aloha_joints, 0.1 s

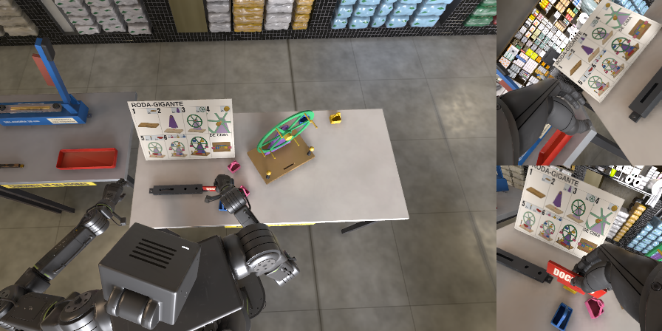R joints -21 15 -7 143 3 -80 47, 362 -170 179, 11 35 -93, 92 -39 -3, 0, tips 12 33 104, 19 45 105, 5 45 105, -9 35 47, -18 35 43. L joints 38 62 -72 115 4 -30 56, 496 179 161, 37 -10 -93, -78 51 -36, 28, tips 13 -19 104, 20 -59 105, 5 -60 105, -8 -34 55, -18 -32 50. Torso joints 813. Base. Camera 33 -164 1228, 33 -14 -93, -38 -93 1
[0.660, 1.074, -1.254, 2.012, 0.063, -0.521, 0.975, 0.35, 0.013, -0.019, 0.104, 0.020, -0.059, 0.105, 0.005, -0.060, 0.105, -0.008, -0.034, 0.055, -0.018, -0.032, 0.050, -0.369, 0.256, -0.126, 2.493, 0.055, -1.389, 0.819, 0.00, 0.012, 0.033, 0.104, 0.019, 0.045, 0.105, 0.005, 0.045, 0.105, -0.009, 0.035, 0.047, -0.018, 0.035, 0.043, 0.813, 0.000, 0.000, 0.000]

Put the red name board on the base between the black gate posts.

[0.659, 1.074, -1.254, 2.011, 0.062, -0.521, 0.975, 0.34, 0.013, -0.019, 0.104, 0.020, -0.059, 0.105, 0.005, -0.060, 0.105, -0.008, -0.034, 0.055, -0.018, -0.032, 0.049, -0.467, 0.442, 0.082, 2.438, 0.346, -1.264, 0.694, 0.00, 0.019, 0.073, 0.076, 0.015, 0.024, 0.093, 0.003, 0.024, 0.091, -0.009, 0.035, 0.047, -0.018, 0.035, 0.043, 0.813, 0.000, 0.000, 0.000]
